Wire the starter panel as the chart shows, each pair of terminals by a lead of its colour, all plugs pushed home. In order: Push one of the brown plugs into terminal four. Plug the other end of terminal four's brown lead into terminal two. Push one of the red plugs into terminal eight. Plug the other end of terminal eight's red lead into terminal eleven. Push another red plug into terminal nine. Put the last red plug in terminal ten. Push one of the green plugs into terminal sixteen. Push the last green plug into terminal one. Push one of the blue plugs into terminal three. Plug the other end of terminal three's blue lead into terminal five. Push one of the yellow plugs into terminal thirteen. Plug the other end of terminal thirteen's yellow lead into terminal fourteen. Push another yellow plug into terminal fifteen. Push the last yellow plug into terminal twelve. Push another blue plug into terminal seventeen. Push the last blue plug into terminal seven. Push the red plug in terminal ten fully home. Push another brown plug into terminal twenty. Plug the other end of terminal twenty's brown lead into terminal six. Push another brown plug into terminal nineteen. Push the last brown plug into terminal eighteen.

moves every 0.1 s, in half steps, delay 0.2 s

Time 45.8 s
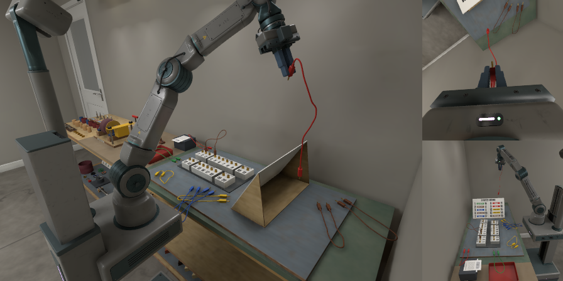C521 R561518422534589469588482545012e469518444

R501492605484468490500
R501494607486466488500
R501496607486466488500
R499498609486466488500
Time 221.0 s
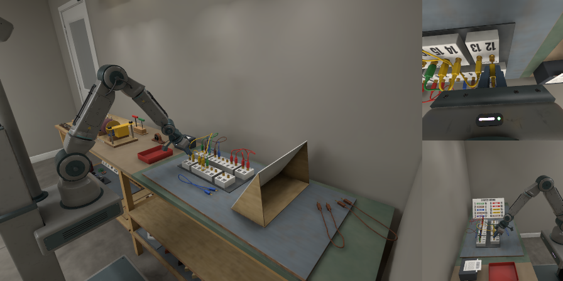C521 R468637543539584538430500572012e403521481

R500528500
R500530500
R500532500
hold
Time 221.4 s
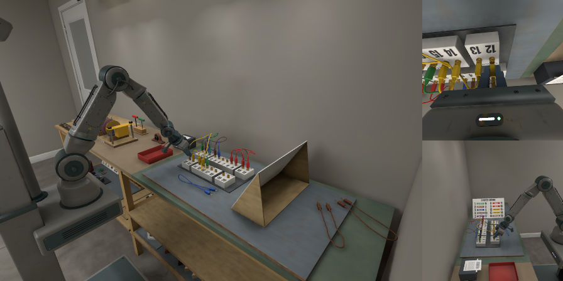C521 R468639543540582540430500572012e406522481

R500526500
R502506500
R502494500
R502492500
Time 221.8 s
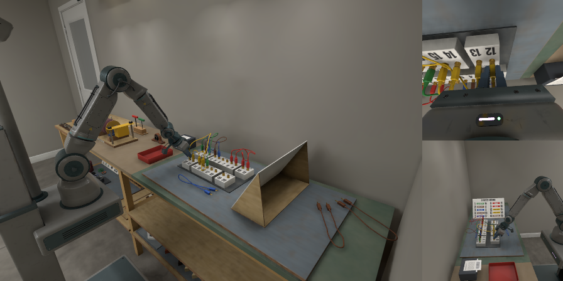C521 R468640543540583539430500572012e406522481

hold
R502490500
hold
R501492502
R501498502
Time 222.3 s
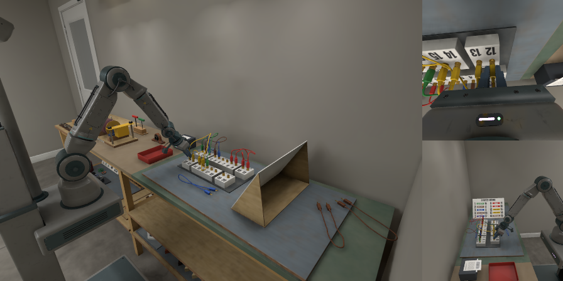C521 R468640543539584538430499572012e405522481

R501506502
R502514500
R502522500
R501524502
